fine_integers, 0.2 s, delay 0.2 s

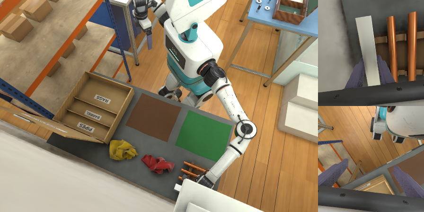R 241 -186 1128, 0 0 -100, 0 100 0, 128. L 424 679 838, 16 13 -98, -77 -60 -21, 32. Base. Camera 551 573 1983, -18 -36 -91, -87 49 -2
24104,-18644,112780,2,-31413,-1,12800,42375,67935,83782,-26547,12927,-1337,3206,0,0,0

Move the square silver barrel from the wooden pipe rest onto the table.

24097,-18655,112772,4,-31415,-4,12800,41895,67429,86411,-26547,12939,-1338,43,-2,2,-5
